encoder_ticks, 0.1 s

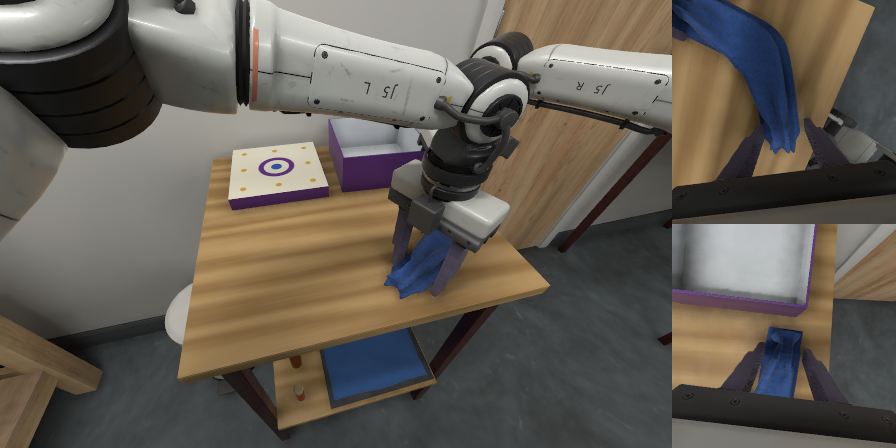R joints 104 34 -103 76 -84 78 -146, 604 -208 23, 21 3 -98, 14 -99 0, 63. L joints 115 -13 -108 72 -59 77 -152, 405 -131 20, 0 0 -100, -76 -65 0, 66. Torso joints 194. Base. Head 0 44. Camera 152 0 367, 72 0 -69, 0 -100 0
3234,2434,881,2916,1092,2939,383,63,3352,1899,817,2863,1379,2923,313,66,194,0,0,2048,2046,2548

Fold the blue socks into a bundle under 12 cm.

3235,2434,881,2916,1092,2939,384,66,3352,1899,817,2863,1379,2924,313,66,194,0,0,2048,2046,2548
